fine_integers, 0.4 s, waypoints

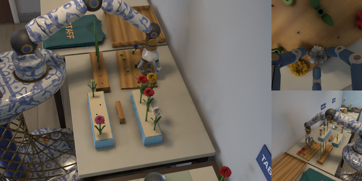R 615 -165 44, 0 0 -100, 100 -8 0, 45, tips 0 -31 146, 26 15 146, -26 15 146. Base. Camera -184 -1195 1225, 40 57 -72, 84 -54 4
61453,-16503,4365,-23119,-21249,5,4533,0,-3094,14601,2645,1521,14613,-2636,1543,14620,0,0,0

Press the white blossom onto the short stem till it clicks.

61466,-16502,3738,-23129,-21259,-10,3926,0,-2587,14681,2626,1491,14655,-2616,1473,14663,5,2,1
